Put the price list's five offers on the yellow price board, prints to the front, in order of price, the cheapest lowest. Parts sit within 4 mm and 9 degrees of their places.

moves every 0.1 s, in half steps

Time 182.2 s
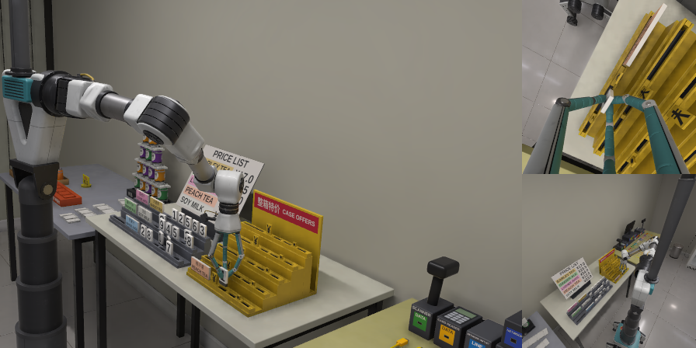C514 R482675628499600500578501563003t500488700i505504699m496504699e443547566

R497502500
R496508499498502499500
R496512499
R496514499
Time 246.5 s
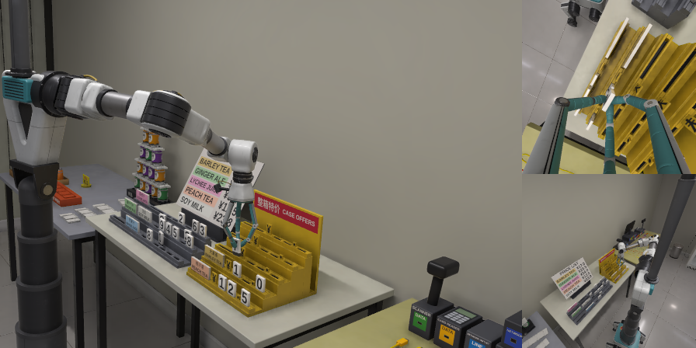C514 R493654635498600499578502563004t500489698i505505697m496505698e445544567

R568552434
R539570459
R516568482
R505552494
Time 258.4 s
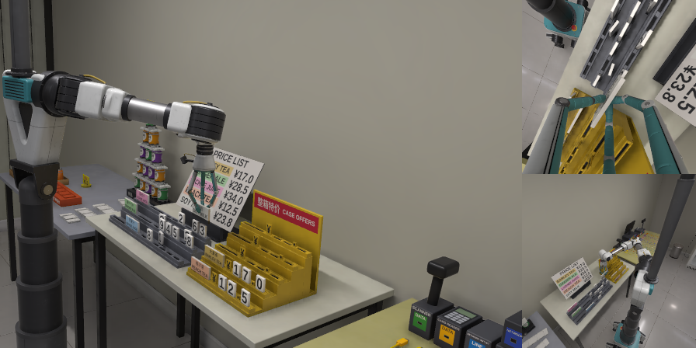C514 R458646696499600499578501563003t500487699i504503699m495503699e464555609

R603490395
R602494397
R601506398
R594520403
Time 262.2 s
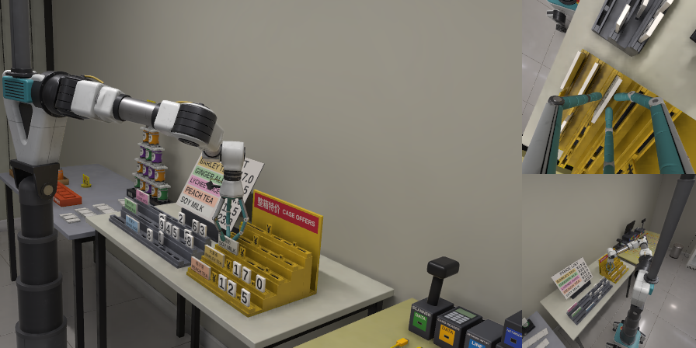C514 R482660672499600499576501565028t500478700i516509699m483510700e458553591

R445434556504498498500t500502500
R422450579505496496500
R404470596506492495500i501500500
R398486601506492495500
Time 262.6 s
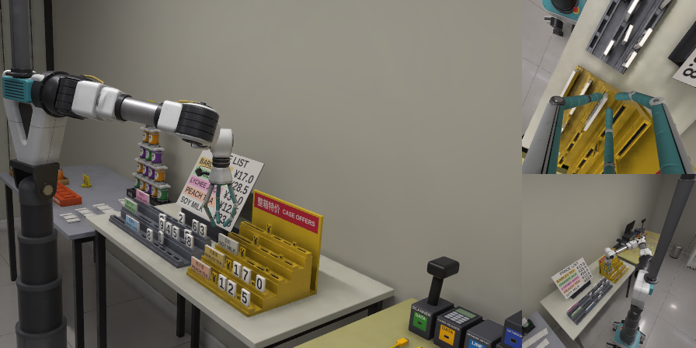C514 R471652684501600501575498567028t500479700i517510699m483510700e460553595

R394496605508490493500
R393500607509492494500e519524580
R393502607509490494500e518526589
R393502604509492494500e514528594
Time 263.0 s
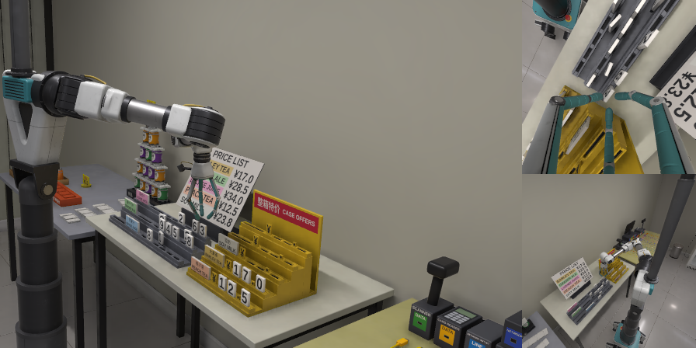C514 R455653702504600506571493570028t500479700i518510699m483510700e463557608

R393502604508490493500e511530601
R393502604509492492500e505532605
R393502607509492492500e501532611
R393502607509492492500
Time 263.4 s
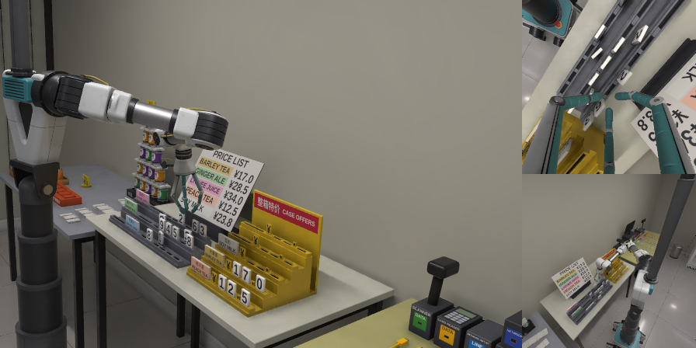C514 R439653719508599510567487573028t500479700i518510699m483510700e465562626

R393502607509490492500
R393504604508490493500
R394510603508492493500e473536618
R400518597508494493500e467536613
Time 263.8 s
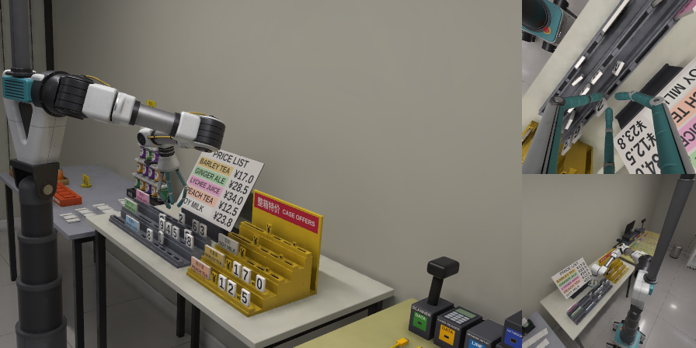C514 R422655736511598514563482575028t500479700i518510699m483510700e462568646

R418534581506494495500e466534594
R438546558
R463548535
R481542515
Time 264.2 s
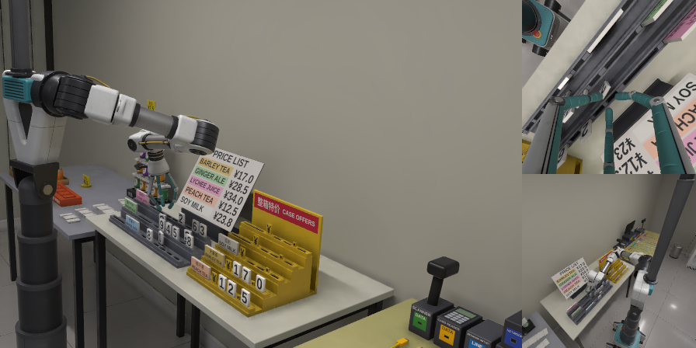C514 R414661745513598516561479576028t500479700i518510699m483510700e456574660

R492528504
hold
hold
hold
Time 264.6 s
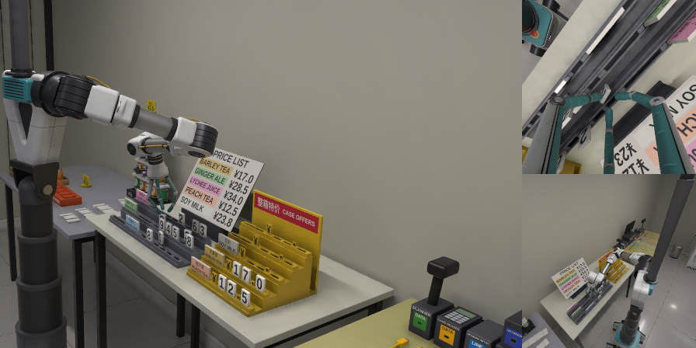C514 R413664746513598517561479576028t500479700i518510699m483510700e455576660

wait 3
R497504500
R497512500
R497522500
R497528498498502499500t500503500i498499501m503498500
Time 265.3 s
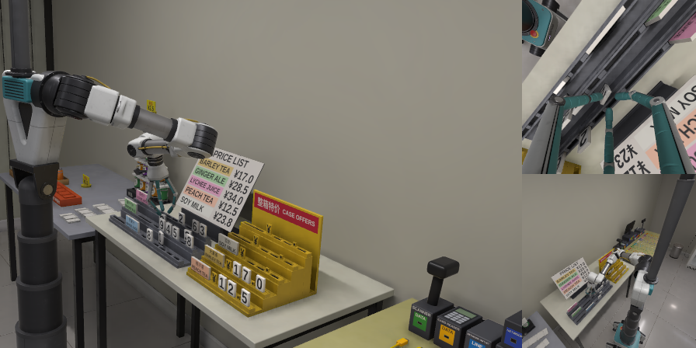C514 R413666746513598517561479576028t500479700i518510699m483510700e455577660

R498526499t500505500i496498501m505497500
R497520500t500505500i496498500m505497500
R497512500500500500500t500505500i495497500m505497500
Rt500505500i495497500m505497500
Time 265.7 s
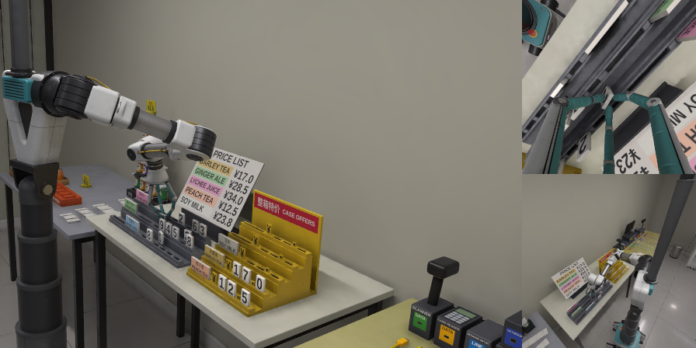C514 R413670746513598516562479576016t500486700i513507700m488507699e454579661

Rt500505500i495497500
Rt500501499i495497499m500499500
R498502499t500500499i494496499m499500500
R498498499
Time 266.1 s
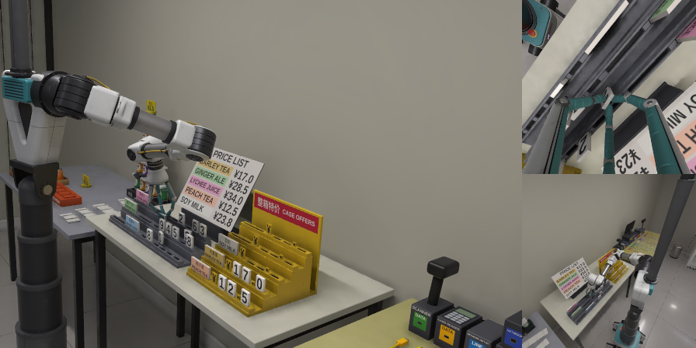C514 R413670746513598516561479576010t500487700i508505700m490506699e454579661

R497484498i495497500
R497466498i498498499m500499500
R497438500t500506498i493495497m506496498e514464498
R500412497t500510496i489492494m511494495
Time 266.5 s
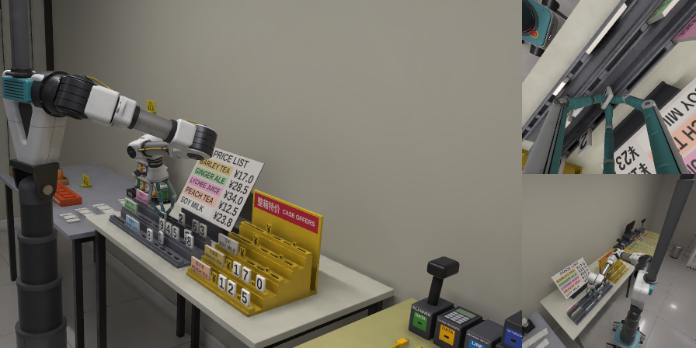C514 R413667746513598516562479576009t500486700i506504700m490506699e455577660

R510390487t500512496i487491493m512493495
R523382470m509494496
R548396444i489491495m510494496
R569420419499502502500e540446395
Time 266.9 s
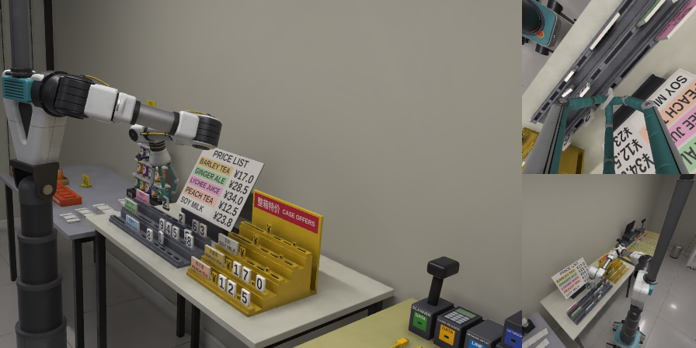C514 R417649742513598517561479576004t500488699i503504699m494504698e459568656

R585450402498504503500e536452374
R594470393495506504500e531458357
R597484390494508505500e521464355
R598488388494508505500e511466354
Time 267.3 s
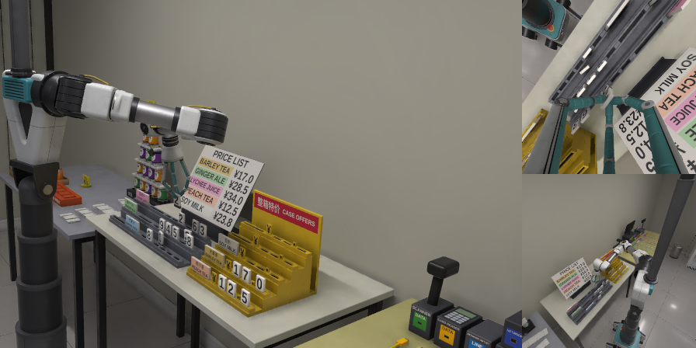C514 R431643726511598515564482575004t500488699i503504699m494504698e465561635

R598492388494508505500e502466356
R598490388495508504500i490490495
R598492389495508504500
R598490388495508504500
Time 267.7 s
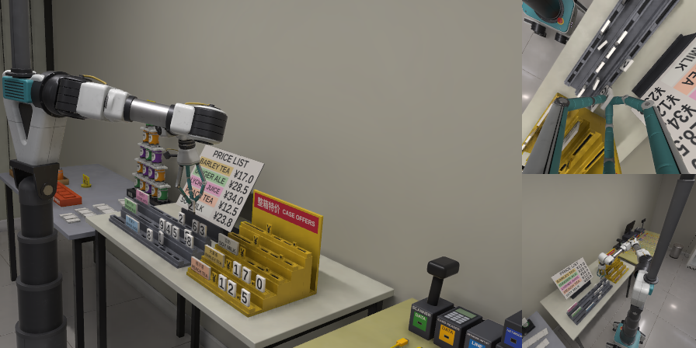C514 R445642710509599512567485573004t500488699i503504699m494504698e464556613

R598492388495508504500
R598492388495508504500
R599492387495510504500
R601492388495510504500
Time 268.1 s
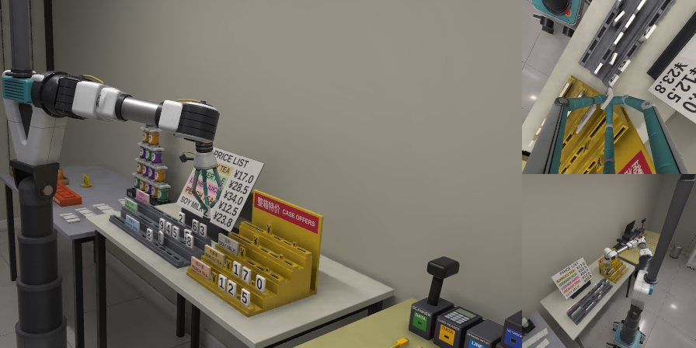C514 R461641693507599509571488570004t500488699i504504699m494504698e460552594

R599492387495508504500
R598490388495508504500
R598490388493508502500
R598490388493508502500
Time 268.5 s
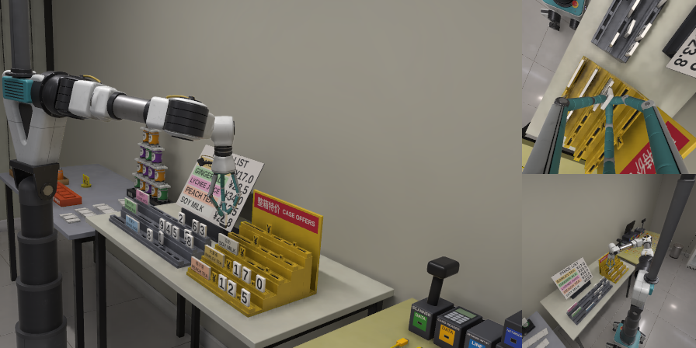C514 R479640672505600506575492566004t500488699i504504699m494504698e454548581

R601494388493508502500
R599500390495508504500t500510497i490489495
R593522395
R580544405
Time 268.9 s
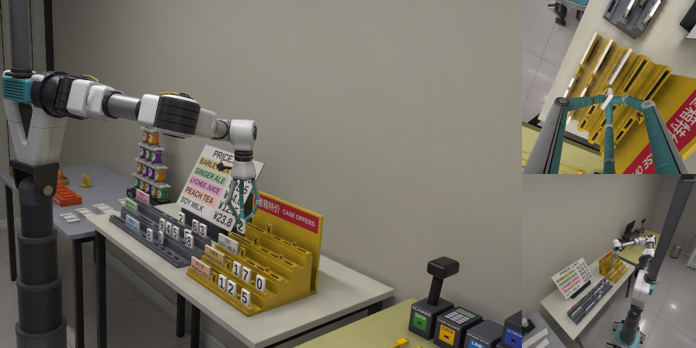C514 R495641655503600503577496563004t500487699i504503699m495504697e450545574

R558566431497502500500
R532578459
R513570483
R502552494
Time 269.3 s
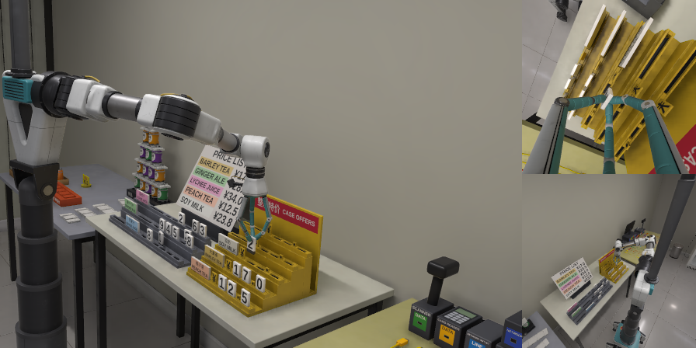C514 R503652646502600502578497563003t500487699i504503699m495504697e450546575

R497530498
hold
R497504500501500498500
hold
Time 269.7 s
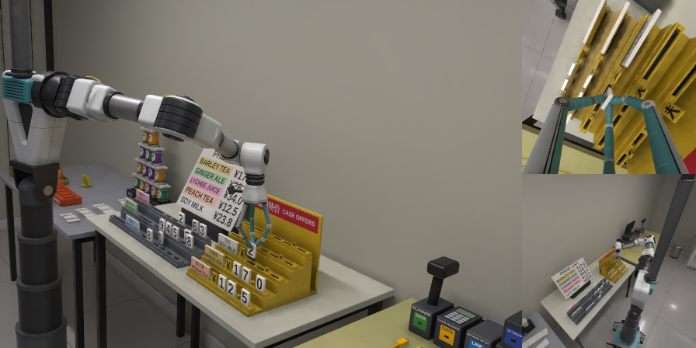C514 R503656646502600502578497563003t500487699i504503699m495504697e451547576

R497498500
hold
hold
R494500501500498500500
R493504502500496500500
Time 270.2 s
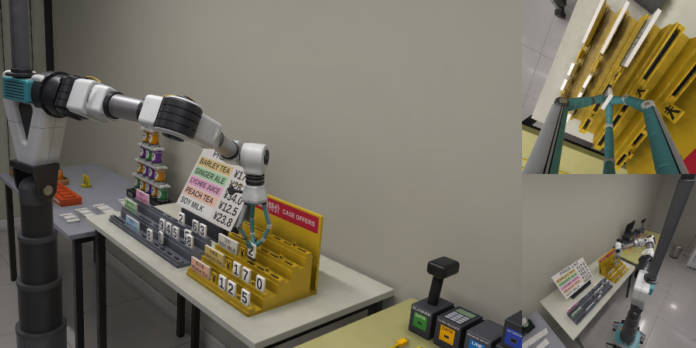C514 R503656646503600502578497563003t500487699i504503699m495504697e451547576

R493508502500494500500
R496510502i491489495m509493496
R496512502
R496514499
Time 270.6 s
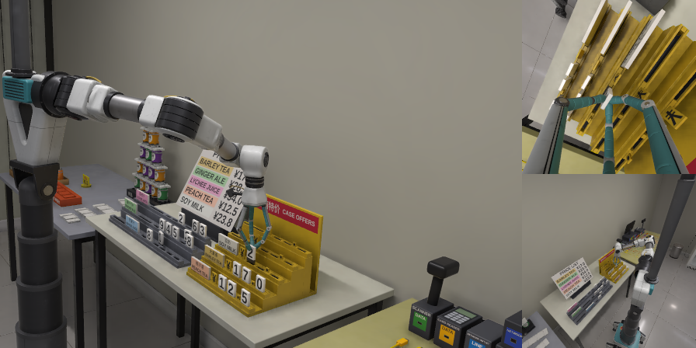C514 R503659646502600502576497565003t500487699i504503699m495503697e451548576

R496516499
R497516498
R497514500
R497510500
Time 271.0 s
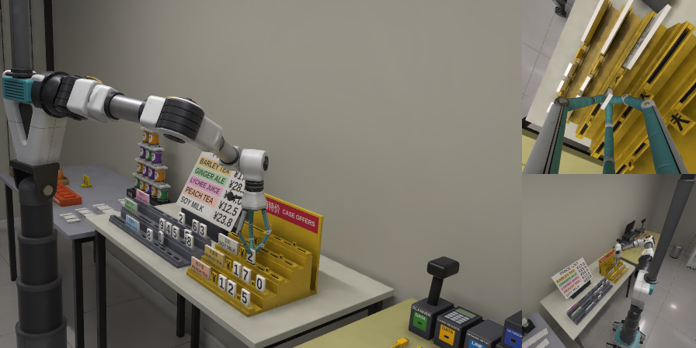C514 R503662646502600502576497565003t500487699i504503699m495503697e452548577

R497506500
hold
hold
hold
R494498501t500506498i495495498m504497498
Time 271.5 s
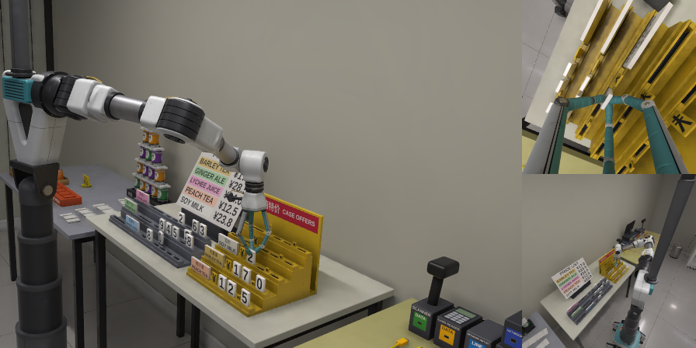C514 R503662646503600502576497565003t500487699i504503699m495503697e452548578

Rt500499500i500500501m500500501
R494496501i501500500m499500500
Rt500499500i502500500m499501500
R497494500t500498500i502501499m498501499
